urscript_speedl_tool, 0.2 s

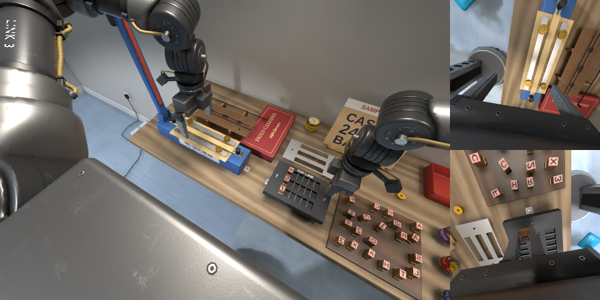R 322 515 244, 0 100 0, -53 0 -85, 19. L -88 412 422, 0 100 0, 53 0 85, 110. Base. Camera 621, 0 80 60, 100 0 0

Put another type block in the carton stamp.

speedl(in_tool([-0.218, -0.046, 0.006, 0.00, 0.00, 0.00]), a=5) # right
rq_move(255) # right
speedl(in_tool([0.000, 0.000, 0.000, 0.00, 0.00, 0.00]), a=5) # left
rq_move(0) # left
set_base([0.000, 0.000, 0.00])
